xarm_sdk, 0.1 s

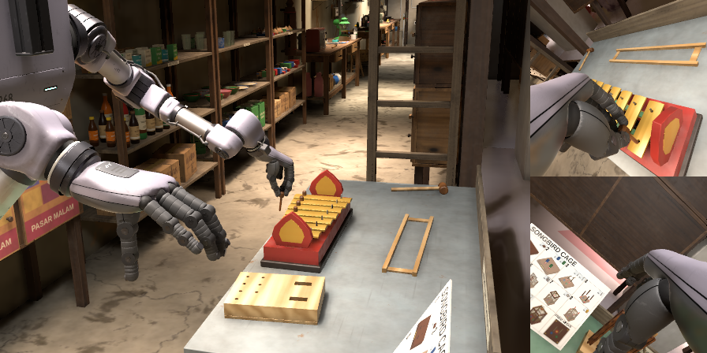R 522 -325 439, 36 1 -93, 92 14 36, 96, tips 15 -12 123, 26 105 124, 5 106 125, -16 106 122, -40 102 103. L 362 612 209, -1 0 -100, -58 -81 1, 1, tips 15 -38 123, 22 -60 126, 5 -49 123, -12 -43 56, -28 -40 51. Base. Camera 834 -909 728, -31 91 -29, 95 31 -3
right.set_servo_cartesian([521.5, -325.4, 438.7, 159.2, 2.4, 97.6])
right.set_gripper_position(850)
right.move_thumb(15.0, -12.1, 123.1)
right.move_index(25.9, 105.4, 124.4)
right.move_middle(5.0, 106.3, 125.3)
right.move_ring(-16.1, 106.2, 121.7)
right.move_little(-39.7, 102.0, 103.2)
left.set_servo_cartesian([361.5, 612.5, 209.0, 179.7, 0.1, -35.7])
left.set_gripper_position(8)
left.move_thumb(14.9, -38.4, 123.3)
left.move_index(21.6, -60.1, 125.9)
left.move_middle(5.0, -48.6, 123.4)
left.move_ring(-11.8, -42.9, 55.7)
left.move_little(-27.7, -39.9, 51.3)
base.move(0.0, 0.0, 0.0)

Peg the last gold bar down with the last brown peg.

right.set_servo_cartesian([521.7, -325.8, 438.6, 159.2, 2.4, 97.6])
right.move_thumb(15.0, -12.0, 123.1)
left.set_servo_cartesian([363.8, 643.9, 175.3, 179.7, 0.1, -29.8])
left.set_gripper_position(0)
left.move_thumb(17.4, -53.9, 117.0)
left.move_index(20.6, -44.1, 118.9)
left.move_middle(5.0, -49.3, 124.0)
left.move_ring(-11.7, -43.0, 55.7)
left.move_little(-27.5, -39.9, 51.3)
base.move(-0.1, 0.2, 0.0)
